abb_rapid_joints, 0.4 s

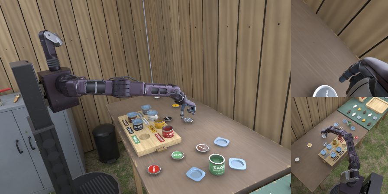R joints 92 64 -114 56 103 -36 0, 567 -513 860, 0 0 -100, 98 -19 0, 43, tips 13 1 105, 13 77 105, 5 36 62, -8 34 56, -18 33 50. Torso joints 605. Base. Camera -158 -1182 1374, 52 77 -36, 79 -59 -12
MoveAbsJ [92.5,64.4,-114.1,55.7,103.3,-35.8,0.4], vmax, fine, tool0;
g_MoveTo 43.0;
Set_thumb [12.6,1.2,104.6];
Set_index [12.7,77.2,105.4];
Set_middle [5.1,36.5,62.2];
Set_ring [-8.4,33.7,55.7];
Set_little [-18.2,32.9,49.7];
Set_torso [604.9];
Set_base [0.0,0.0,0.0];

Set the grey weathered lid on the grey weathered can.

MoveAbsJ [89.0,63.5,-113.0,53.9,105.0,-33.7,-1.2], vmax, fine, tool0;
g_MoveTo 38.1;
Set_thumb [12.6,5.2,104.6];
Set_index [12.7,73.2,105.4];
Set_middle [5.1,36.5,63.2];
Set_ring [-8.4,33.7,54.7];
Set_little [-17.5,33.0,49.2];
